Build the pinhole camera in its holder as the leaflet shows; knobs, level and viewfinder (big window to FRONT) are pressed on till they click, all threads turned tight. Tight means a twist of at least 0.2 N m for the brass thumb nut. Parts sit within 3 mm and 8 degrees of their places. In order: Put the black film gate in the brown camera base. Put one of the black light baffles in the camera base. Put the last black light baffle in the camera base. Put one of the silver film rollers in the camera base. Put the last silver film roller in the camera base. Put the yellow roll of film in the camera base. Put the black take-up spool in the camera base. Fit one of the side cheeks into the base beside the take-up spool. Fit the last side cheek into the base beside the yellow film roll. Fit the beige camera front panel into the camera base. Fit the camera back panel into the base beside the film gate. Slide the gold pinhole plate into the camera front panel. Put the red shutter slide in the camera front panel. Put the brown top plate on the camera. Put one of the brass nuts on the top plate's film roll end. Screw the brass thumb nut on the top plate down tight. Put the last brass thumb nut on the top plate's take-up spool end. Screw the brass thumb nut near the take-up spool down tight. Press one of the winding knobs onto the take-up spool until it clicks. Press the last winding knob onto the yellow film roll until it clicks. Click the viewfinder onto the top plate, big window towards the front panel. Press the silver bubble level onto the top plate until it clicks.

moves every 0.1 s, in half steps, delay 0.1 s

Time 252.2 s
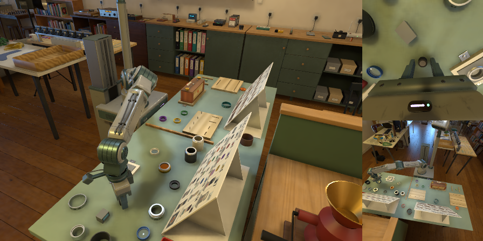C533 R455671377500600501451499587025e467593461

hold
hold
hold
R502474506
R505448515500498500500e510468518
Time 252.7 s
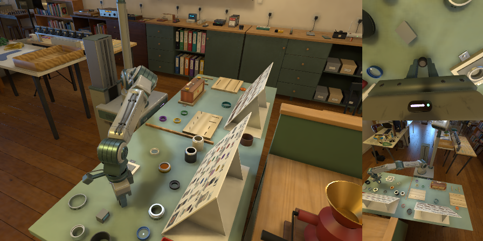C533 R455671377500600501451499587023e467593461

R516430539500496500500e526440538
R526432563500494500500e539422558
R533442584500492500500e545410573
R538458597500490500500e543414582
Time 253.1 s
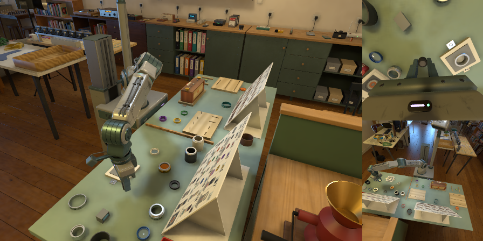C533 R459658386500600500448500586023e472581468

R538472603501490502500
R541478604503490501500
R541482604503490501500
R541484604500490500500
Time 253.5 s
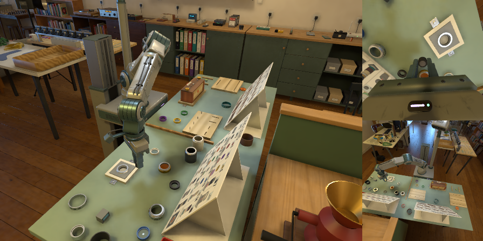C533 R467652407500600500442500582023e479564486

R541486604500490500500
R541484606503490501500
R541486604503490501500
R541486604500490500500e492454587
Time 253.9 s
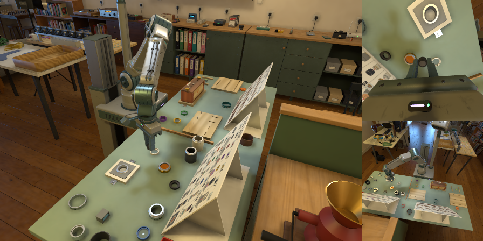C533 R475649429500600500436500577023e481552504

R541484604500490500500e483456586
R542484604501492502500
R541486604503492501500
R541486604502490499500
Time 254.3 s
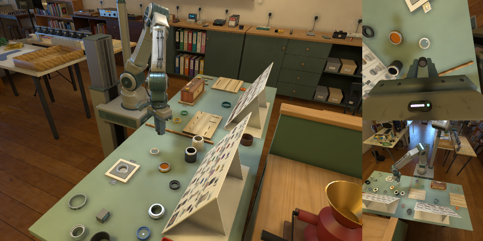C533 R484646450500600500431500573023e477542522

R541484604502490499500
R541484604500490500500
R541486606500490500500
R541486606502490499500
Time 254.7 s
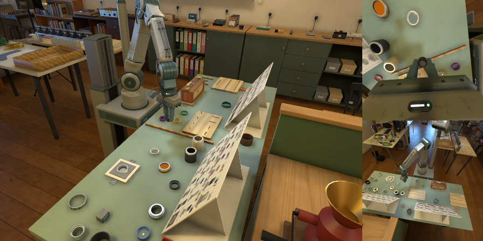C533 R492643472500600500426500568023e465535536

R541486604502490499500
R542484604502490499500
R541484606502490499500
R539486607503490501500
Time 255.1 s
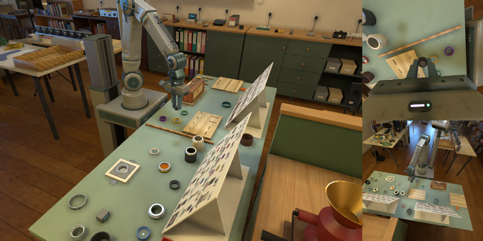C533 R501640493500600500422500562023e448531540

R539486605501490502500
R537488608500490500500
R532488610502490499500
R528488611502490499500
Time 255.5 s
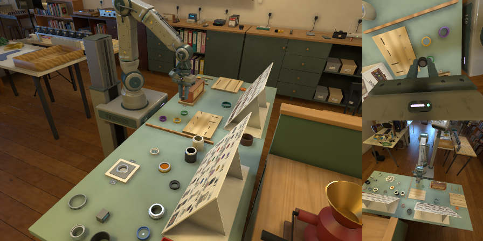C533 R509638515500600499417500556023e440530539

R525490610502490499500
R524492610502490499500
R520494612503490501500
R516494613503490501500
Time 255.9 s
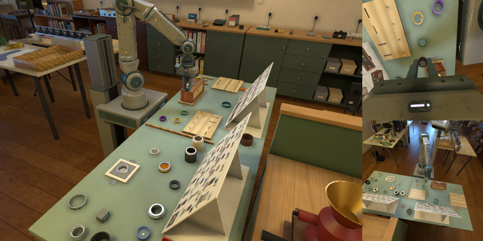C533 R514636538500600499413500550023e439530540

R514500614502490499500
R513506610502492499500
R511522600502492499500
R509540581500492500500
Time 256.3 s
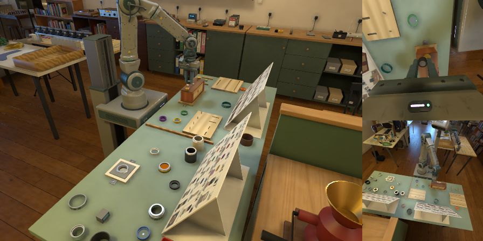C533 R517636561500600500410500544023e444530545

R507546551
R503542520
R501526504
hold
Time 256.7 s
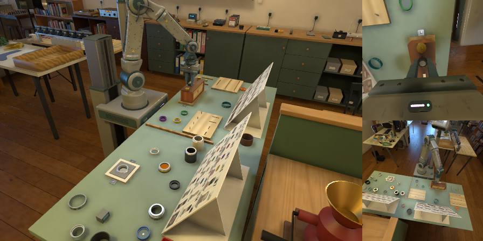C533 R518645570500600500409500542023e451532552

hold
hold
R499500498
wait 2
R499500498
R498502494
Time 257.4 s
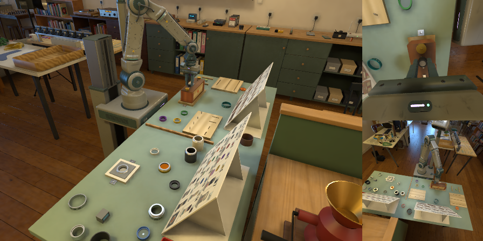C533 R518645570500600500409500542023e452532552

R499506490
R499508492
R499510496
R500512500
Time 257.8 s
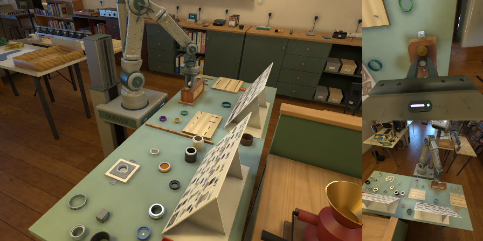C533 R518647568500600500409500542023e452532552

R500512500
R499514498
R499512498
R500516500e507504514
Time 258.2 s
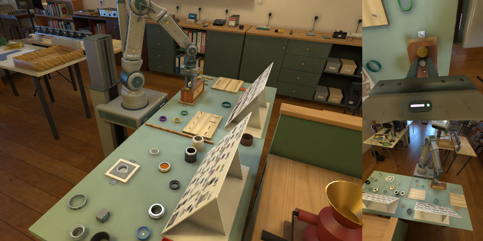C533 R518648568500600500409500542023e454532553

R498520501
R497520499
hold
R497512499
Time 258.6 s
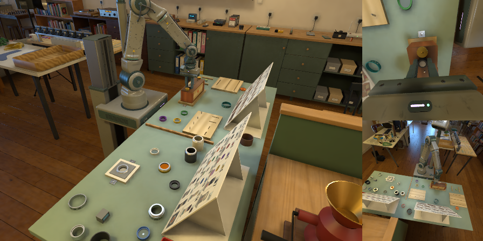C533 R518649568500600500409500542023e454532555

R497506499
R497502499
R497496499
R497494499
hold
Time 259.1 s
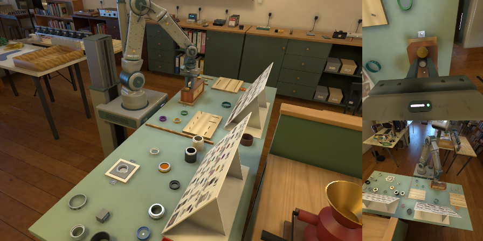C533 R518649568500600500409500542023e454532554

hold
R499500498500500500500
hold
hold
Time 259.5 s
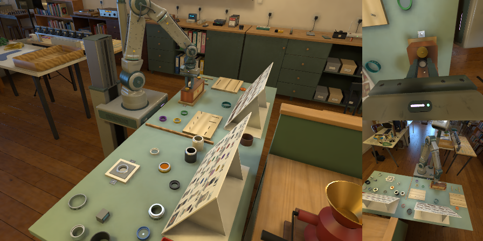C533 R518649568500600500409500542023e454532554

hold
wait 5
R500500500500500500510
R500500500500500500509
hold
